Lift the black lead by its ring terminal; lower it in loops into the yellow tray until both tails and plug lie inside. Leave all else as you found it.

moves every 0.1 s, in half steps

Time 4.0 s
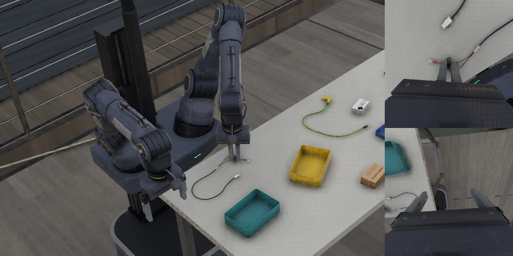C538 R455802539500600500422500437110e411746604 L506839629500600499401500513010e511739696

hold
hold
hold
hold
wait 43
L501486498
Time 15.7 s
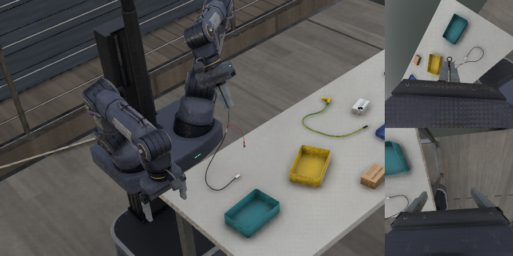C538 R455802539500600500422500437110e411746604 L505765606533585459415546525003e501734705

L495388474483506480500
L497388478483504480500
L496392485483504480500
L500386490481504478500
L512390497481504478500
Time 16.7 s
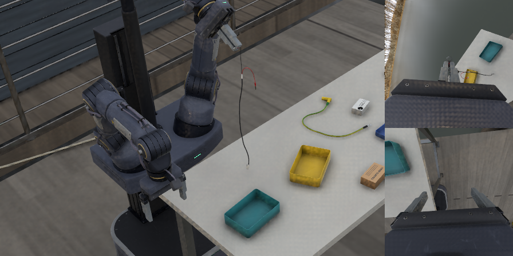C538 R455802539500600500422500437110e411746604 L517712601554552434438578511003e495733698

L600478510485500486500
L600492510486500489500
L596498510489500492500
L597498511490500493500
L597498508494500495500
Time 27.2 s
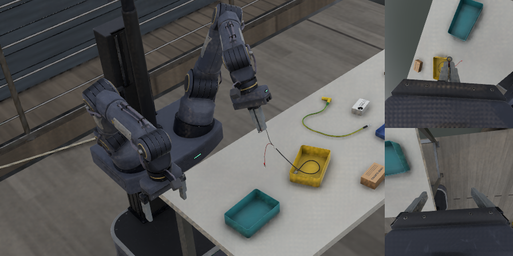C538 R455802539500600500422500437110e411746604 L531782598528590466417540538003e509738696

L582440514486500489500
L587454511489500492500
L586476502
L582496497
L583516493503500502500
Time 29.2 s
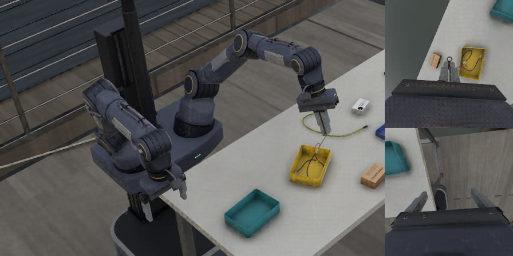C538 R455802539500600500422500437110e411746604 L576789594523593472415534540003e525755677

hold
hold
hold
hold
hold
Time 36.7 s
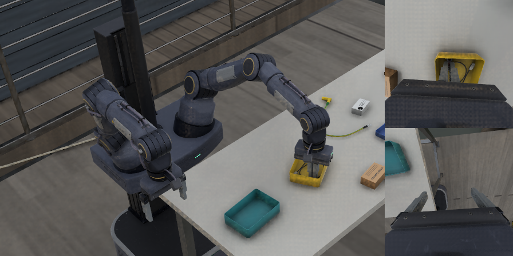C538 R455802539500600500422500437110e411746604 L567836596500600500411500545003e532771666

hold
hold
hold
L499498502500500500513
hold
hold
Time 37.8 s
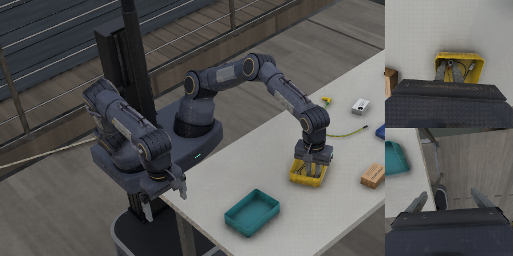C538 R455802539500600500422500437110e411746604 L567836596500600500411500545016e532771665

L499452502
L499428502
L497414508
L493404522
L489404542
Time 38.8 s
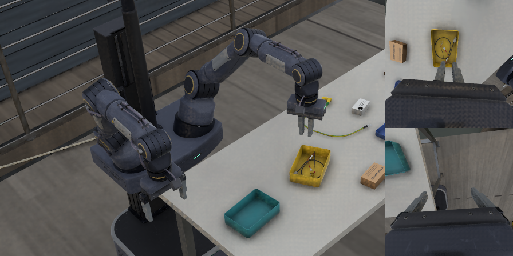C538 R455802539500600500422500437110e411746604 L563803611500600500411500545016e526754680

hold
hold
hold
hold
hold
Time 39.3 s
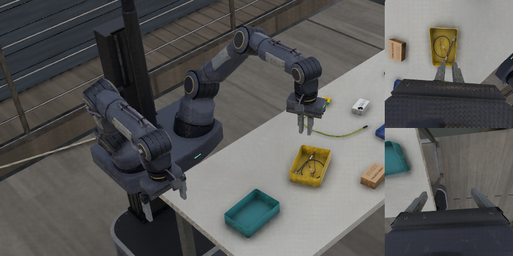C538 R455802539500600500422500437110e411746604 L563802612500600500411500545016e526753681

hold
hold
hold
hold
hold
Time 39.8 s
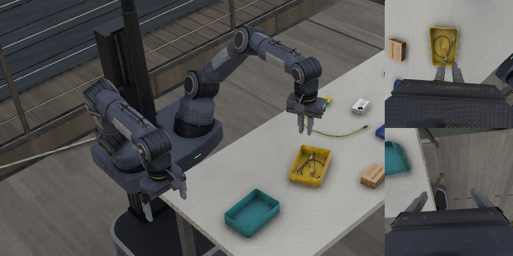C538 R455802539500600500422500437110e411746604 L563802612500600500411500545016e526753681

done
